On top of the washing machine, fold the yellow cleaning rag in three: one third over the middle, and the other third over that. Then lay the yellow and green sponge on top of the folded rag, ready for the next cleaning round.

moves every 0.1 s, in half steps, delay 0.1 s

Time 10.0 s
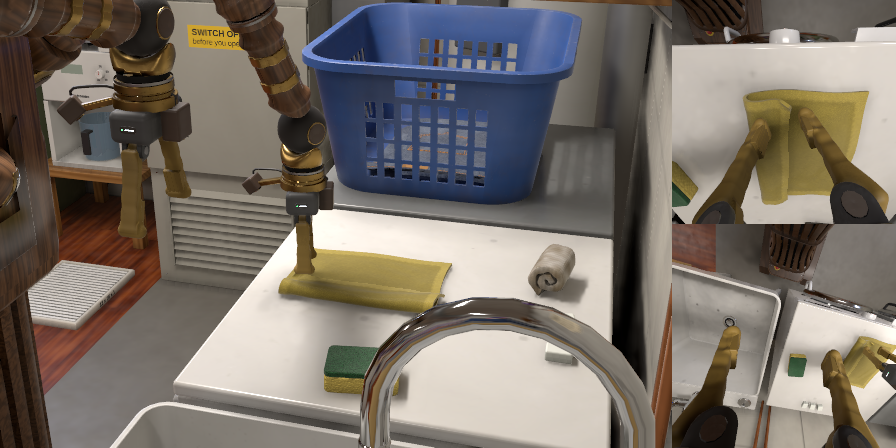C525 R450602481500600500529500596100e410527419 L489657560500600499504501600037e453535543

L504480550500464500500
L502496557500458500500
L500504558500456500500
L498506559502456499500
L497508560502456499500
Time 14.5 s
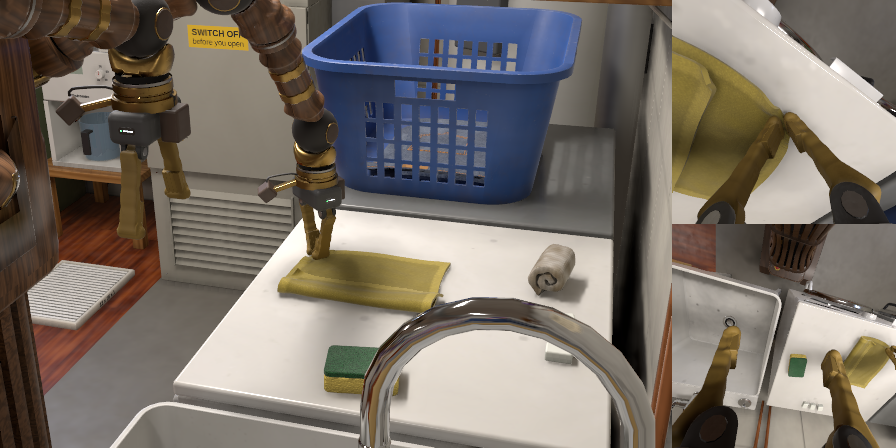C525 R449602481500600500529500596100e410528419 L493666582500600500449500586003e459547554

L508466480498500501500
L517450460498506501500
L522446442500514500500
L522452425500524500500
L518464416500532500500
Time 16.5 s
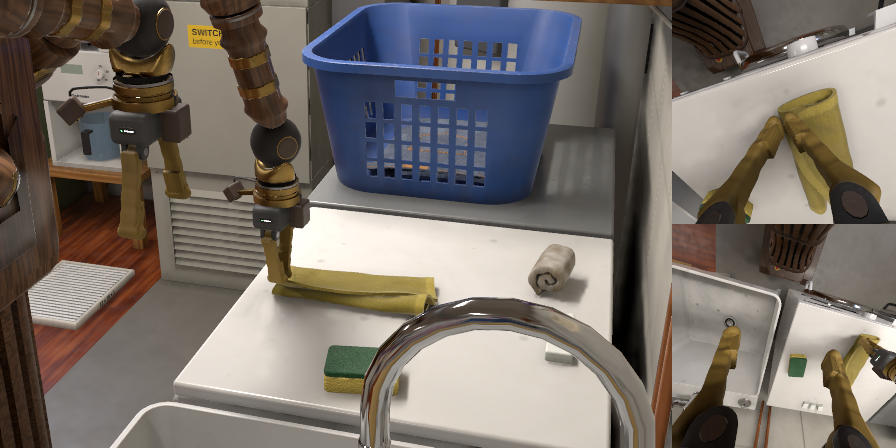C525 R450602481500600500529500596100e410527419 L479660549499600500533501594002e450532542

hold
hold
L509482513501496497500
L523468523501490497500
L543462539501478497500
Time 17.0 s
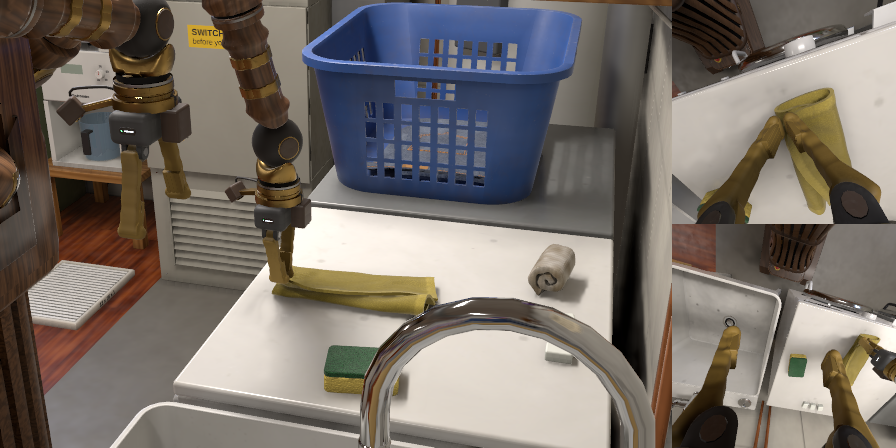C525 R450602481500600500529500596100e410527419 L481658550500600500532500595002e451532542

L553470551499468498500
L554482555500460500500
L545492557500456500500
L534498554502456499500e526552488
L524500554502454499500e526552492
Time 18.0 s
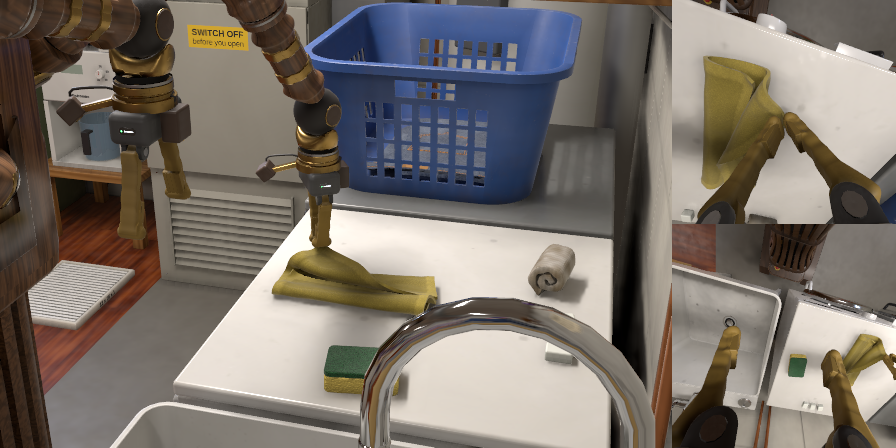C525 R449602481500600500529500596100e410527419 L494656573500600500472500596002e454538546

L473530564500460500500
L475540541500472500500
L482542509
L489530495
L494514494
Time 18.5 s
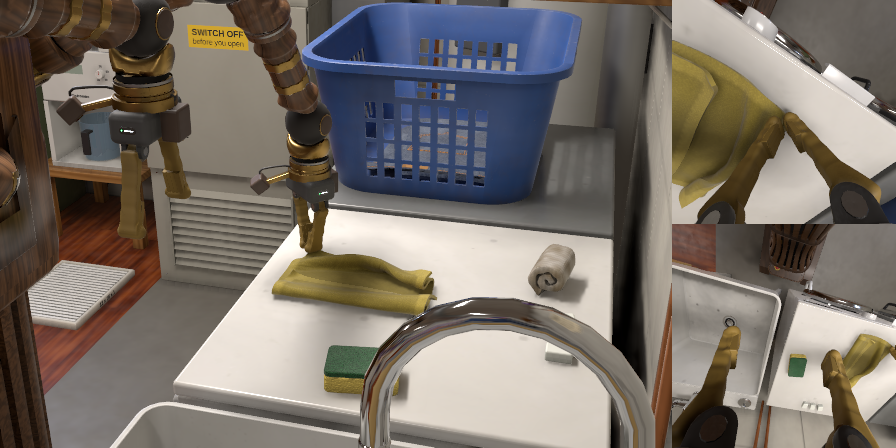C525 R449602481500600500529500596100e410527419 L491663582500600500451500587002e458543554

hold
hold
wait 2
L494496509
L490494514500500500518
L488492518
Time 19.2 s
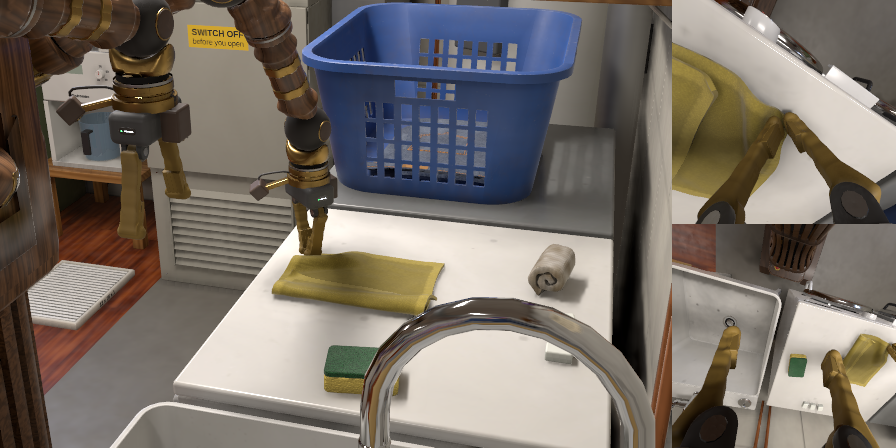C525 R449602481500600500529500596100e410527419 L490665581500600500451500587002e458544554

L489492517500500500533
L492486513
L494476509
L498458501
L505444489501496497500
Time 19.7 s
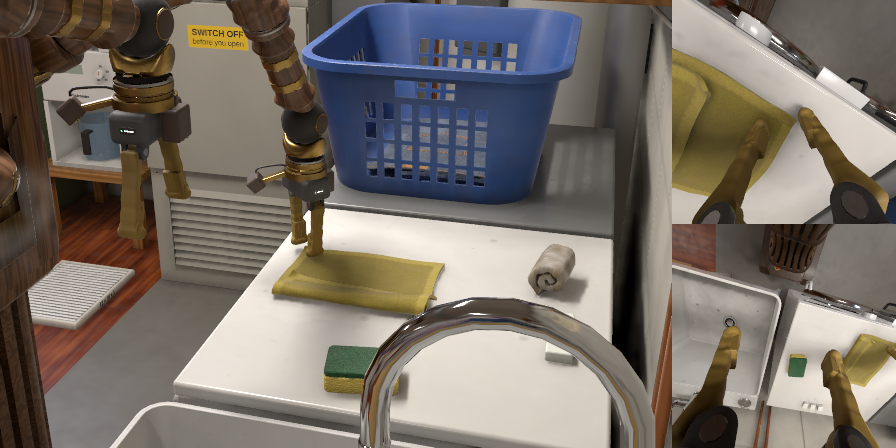C525 R450602481500600500529500596100e410527419 L489661584500600500451499587037e457540555

L527446468499488496500
L549458443498478497500
L568476426497470495500e508554411
L579490416497466495500
L581496410496464493500
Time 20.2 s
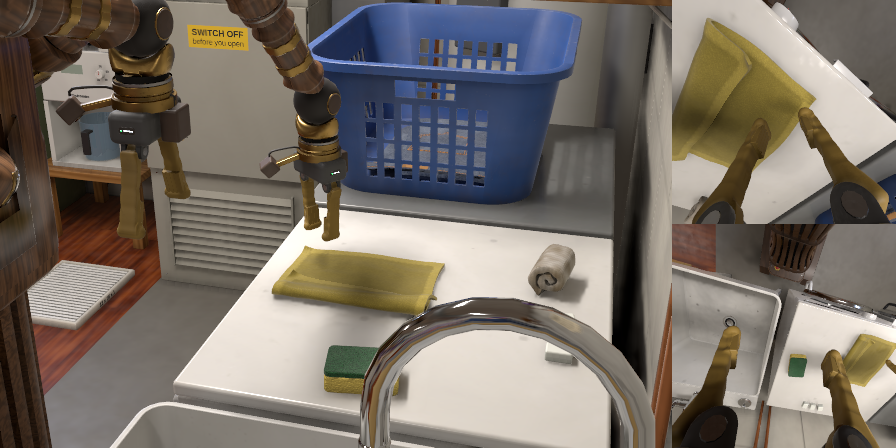C525 R449602481500600500529500596100e410527419 L499652574502600500439502580037e455541541

L581496410497462492500
L583496411497462492500
L581498412496462493500
L577498417496466493500
L569498423496468493500
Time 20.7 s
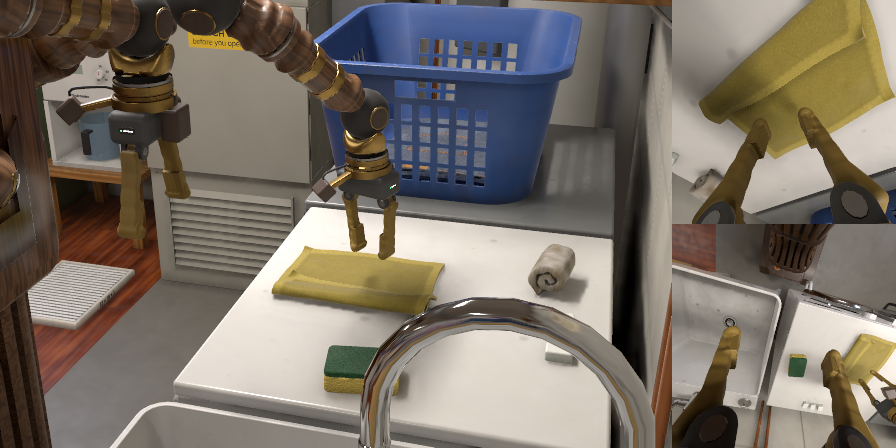C525 R449602481500600500529500596100e410527419 L519652554507600499419506559037e455552530

L560500431497474492500
L552504441498480494500
L543510452
L532512462
L516510477
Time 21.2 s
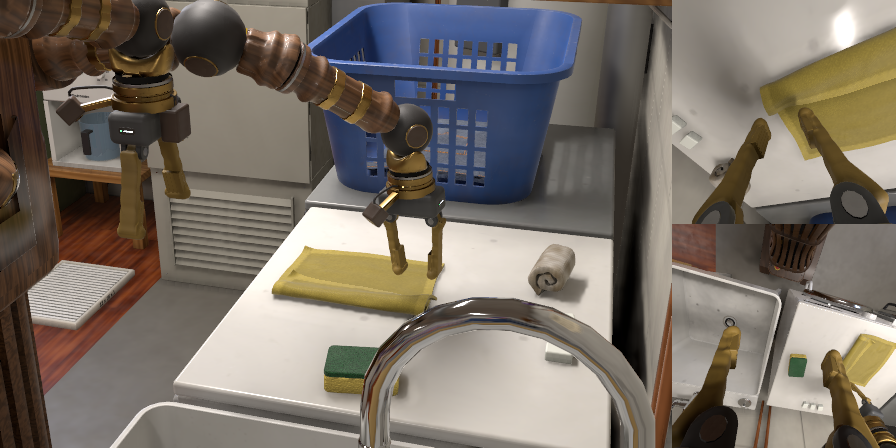C525 R449602481500600500529500596100e410527419 L532653540510600500411509546037e457561528

hold
hold
hold
L498510504494498502500
L500524507493498504500
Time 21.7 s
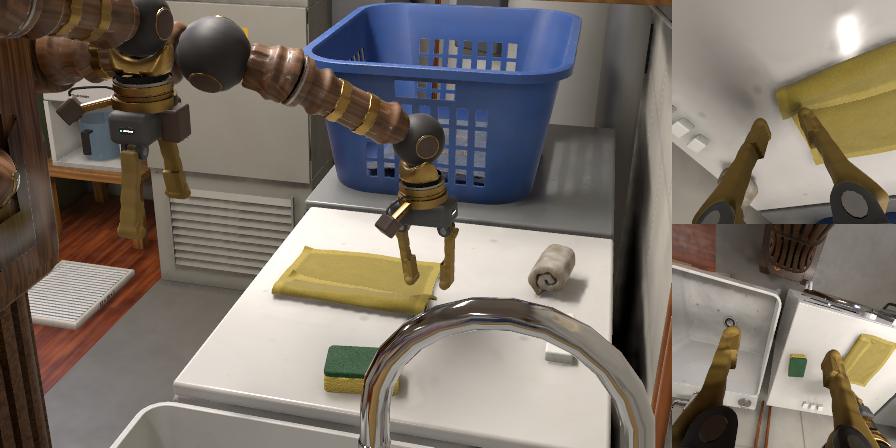C525 R449602481500600500529500596100e410527419 L535655537510599500411509545037e458565529

L498532508492498506500
L492530510495498503500
L488526511
L484524513
L483522514
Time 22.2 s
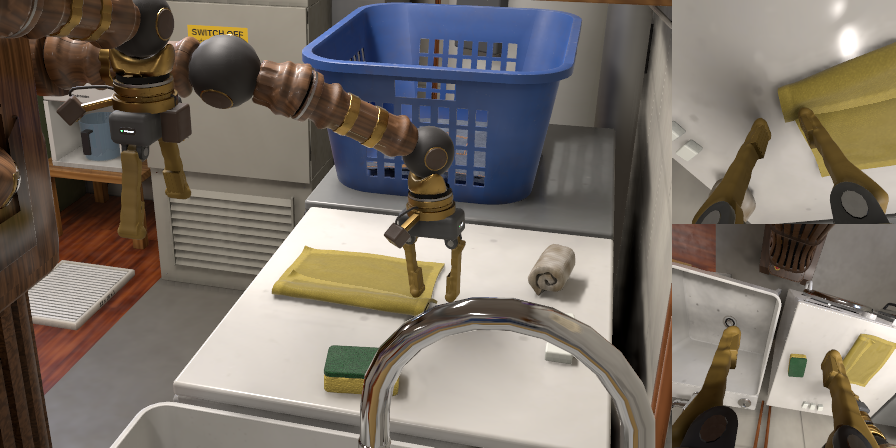C525 R449602481500600500529500596100e410527419 L537661538507600496411509544037e460573535

L480522513499498503492
L477514513
L476510514500498500485
L471508514
L471506514500498500492
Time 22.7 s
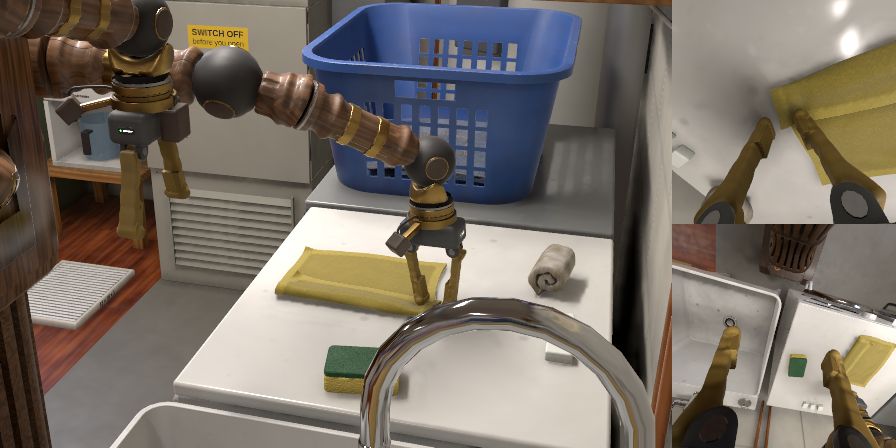C525 R449602481500600500529500596100e410527419 L537664539507600496411509545022e461577537

L470506513
L473504511
hold
hold
hold
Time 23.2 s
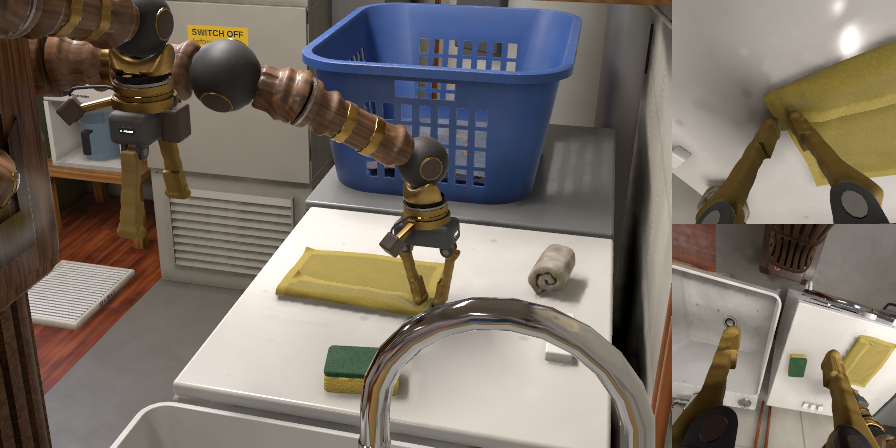C525 R449602481500600500529500596100e410527419 L536665539508600496411509545013e460574535

hold
L479504509498498501494
L478504510498500501494
L478504510498500501494
hold
L483504507500498500500
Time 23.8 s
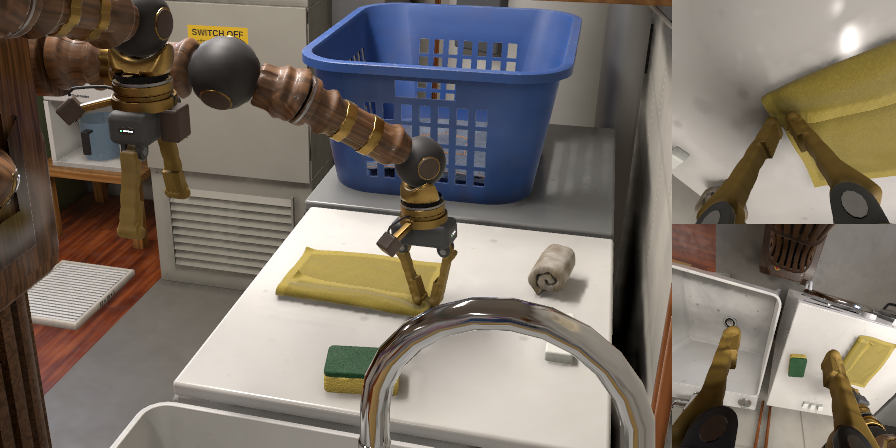C525 R449602481500600500529500596100e410527419 L535665540508600495411509545007e460573534

hold
hold
hold
L484498506
L486492507
L487488513
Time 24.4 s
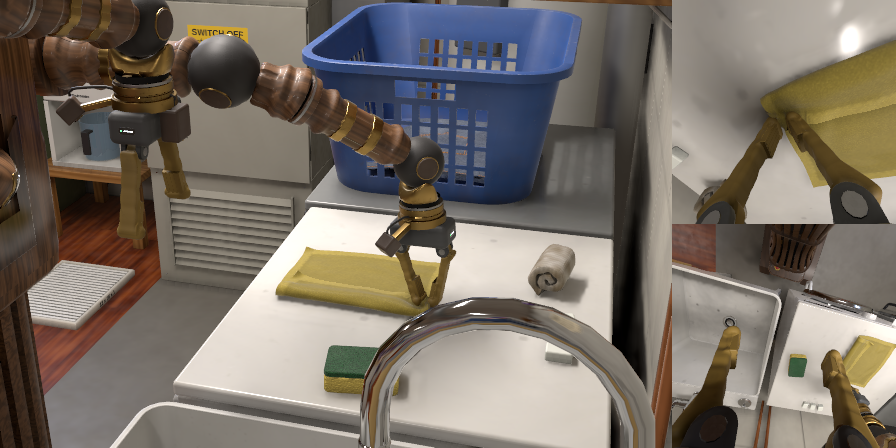C525 R449602481500600500529500596100e410527419 L534665540508600495411509544007e460572534

L491484518
L493484526500492500500e507540529
L493486529500486500500e508544526
L491492523500486500500
hold
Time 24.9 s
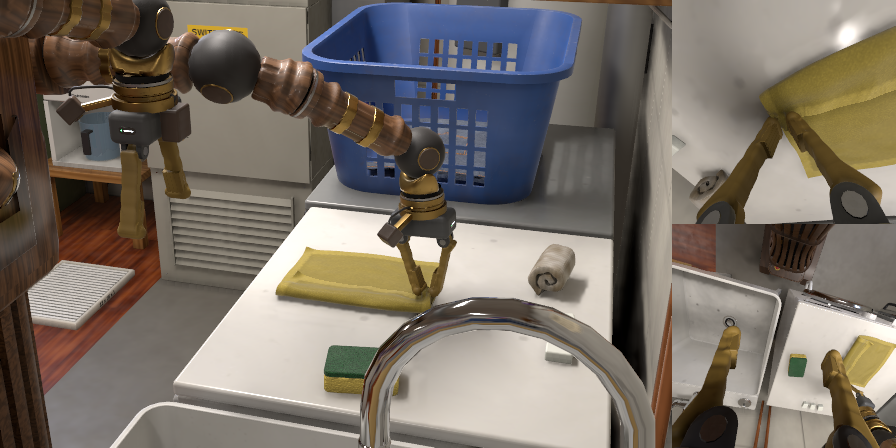C525 R449602481500600500529500596100e410527419 L535662543508600496409509541007e460571535

hold
hold
L498490508501494497500
L508486516503490493500
L514486524502486489500
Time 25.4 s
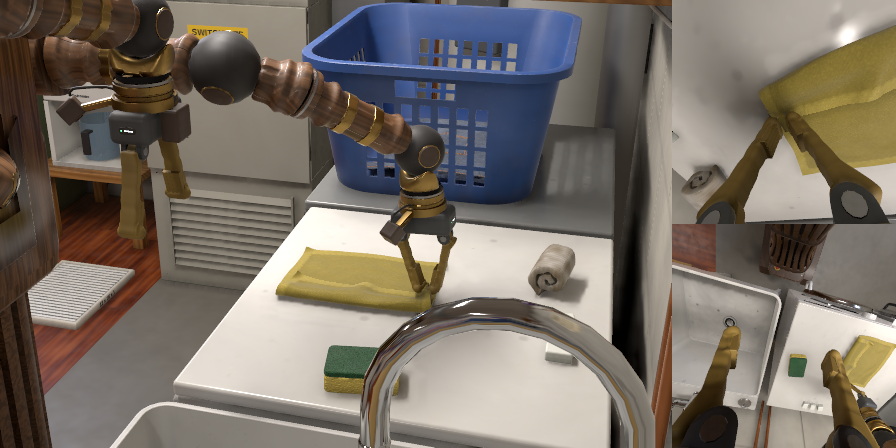C525 R449602481500600500529500596100e410527419 L535662545509600496408509538007e460571535

L513494527499482488500
L505506518499484491500
L496516508498490494500
L490512499
hold
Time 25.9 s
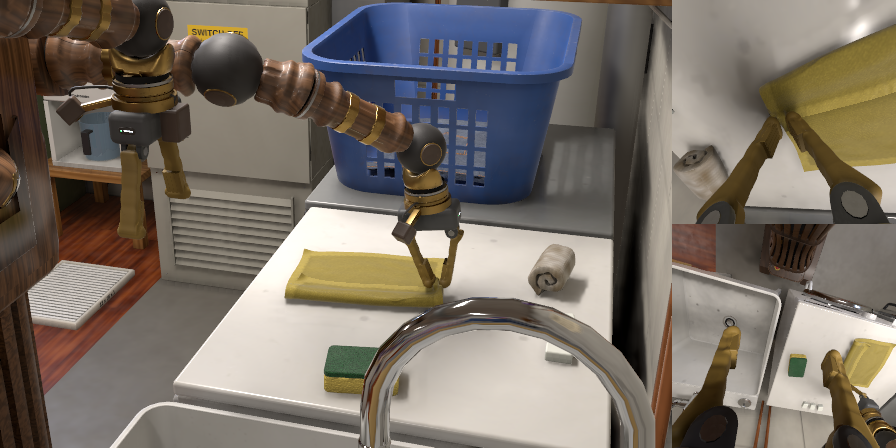C525 R449602481500600500529500596100e410527419 L540663548515599499405515527007e461573536

hold
hold
L488498503
L488498503500498500500
hold
L486484504499496503500
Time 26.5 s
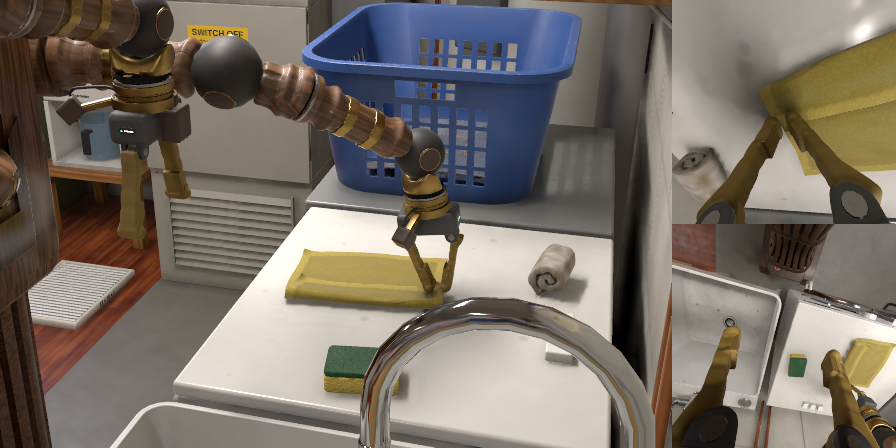C525 R449602481500600500529500596100e410527419 L540663548516599499405515527007e461573536

L482462502499494506500
L481444508498488508500
L481438525499482510500
L483466540498480508500
L492508549499482498500
